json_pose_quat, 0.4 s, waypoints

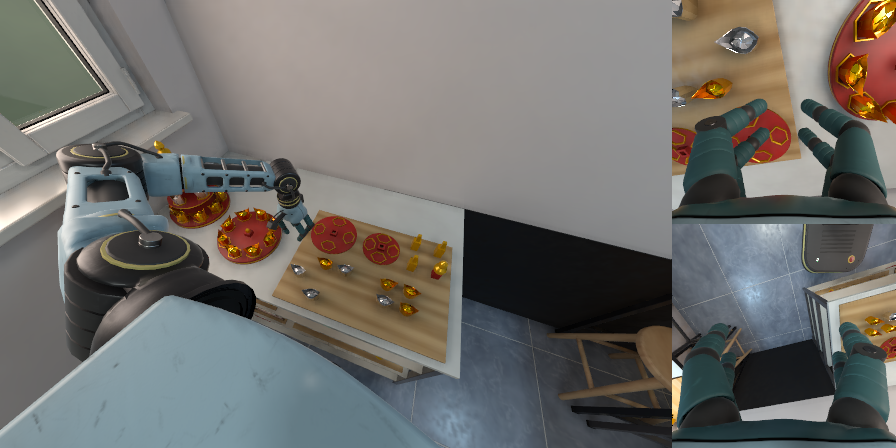R 300 -368 1121, 0 0 -100, 0 100 0, 112, tips 19 -66 131, 19 66 131, -19 66 131, -19 -66 131. L 383 397 876, 0 0 -100, -6 100 0, 34, tips 19 25 131, 19 -25 131, -19 -25 131, -19 25 131. Base. Head 36 52. Camera 113 44 1455, 50 36 -79, 59 -81 0
{"right": {"position": [0.300, -0.368, 1.121], "rotation": [0.002, 0.000, 1.000, 0.001], "gripper": 0.112, "thumb": [0.019, -0.066, 0.131], "index": [0.019, 0.066, 0.131], "middle": [-0.019, 0.066, 0.131], "ring": [-0.019, -0.066, 0.131]}, "left": {"position": [0.383, 0.397, 0.876], "rotation": [0.001, 0.032, -0.999, 0.001], "gripper": 0.034, "thumb": [0.019, 0.025, 0.131], "index": [0.019, -0.025, 0.131], "middle": [-0.019, -0.025, 0.131], "ring": [-0.019, 0.025, 0.131]}, "base": [0.000, 0.000, 0.000], "head": [0.627, 0.907]}

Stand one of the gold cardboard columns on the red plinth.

{"right": {"rotation": [0.002, 0.000, 1.000, 0.002]}, "left": {"position": [0.453, 0.241, 0.884], "rotation": [0.000, -0.095, -0.995, -0.001], "gripper": 0.033, "thumb": [0.019, 0.024, 0.131]}, "head": [0.626, 0.908]}
